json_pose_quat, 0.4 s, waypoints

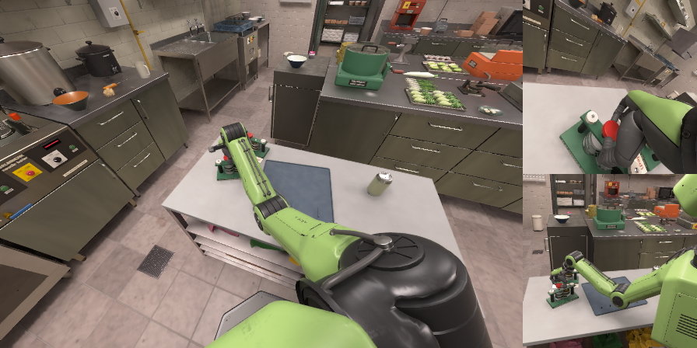R 685 -174 97, 0 0 -100, 100 -5 0, 17, tips 17 24 106, 17 68 108, 6 45 63, -10 43 56. Head -28 49. Camera 119 -37 633, 58 -31 -75, -48 -88 0
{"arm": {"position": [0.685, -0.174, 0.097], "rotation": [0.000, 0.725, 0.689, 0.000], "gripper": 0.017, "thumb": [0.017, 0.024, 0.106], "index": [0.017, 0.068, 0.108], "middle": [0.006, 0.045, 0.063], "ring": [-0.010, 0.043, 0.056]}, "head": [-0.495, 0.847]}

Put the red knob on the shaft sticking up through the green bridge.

{"arm": {"position": [0.685, -0.173, 0.092], "rotation": [0.000, 0.724, 0.689, 0.001], "gripper": 0.002, "thumb": [0.017, 0.031, 0.104], "index": [0.019, 0.058, 0.104]}}
